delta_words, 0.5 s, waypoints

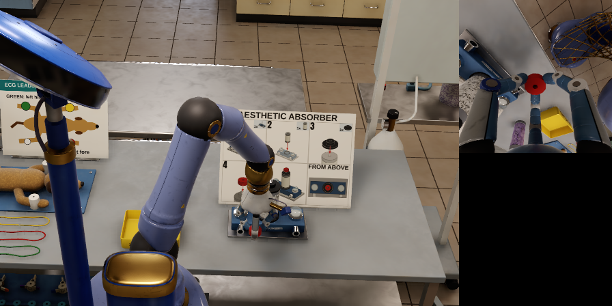R 113 1267 1380, 0 100 0, -90 1 -43, 29, tips 0 -23 146, 19 11 146, -19 11 146. Base. Camera 1391, 2 59 81, 100 -3 0

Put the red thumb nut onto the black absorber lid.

R right 27 up 94 away 47 ccw 12 close 15t500517492i478487487m521488488 B500500500
